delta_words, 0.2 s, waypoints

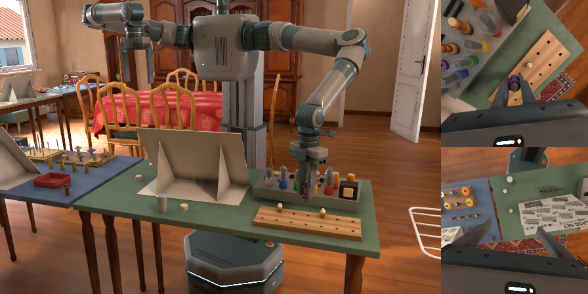R -337 159 1479, 0 100 0, 81 0 -58, 128. L 274 501 1097, 0 100 -1, 49 -1 -87, 27. Base. Camera 1394, -1 29 96, 100 2 0

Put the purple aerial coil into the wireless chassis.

R right 0 tipaway 0 L left 9 up 45 away 47 tipaway 1 ccw 8 close 27 B500500500
